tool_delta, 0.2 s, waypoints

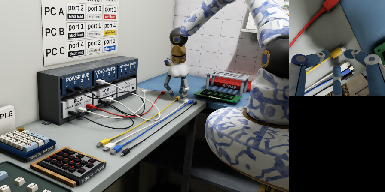R 171 350 1215, 11 98 17, 99 -11 -1, 36, tips 0 -26 147, 23 13 147, -22 13 147. Base. Camera 383, 2 29 96, 100 -6 0

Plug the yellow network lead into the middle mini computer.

R502499504500499498501t500500500m500500500
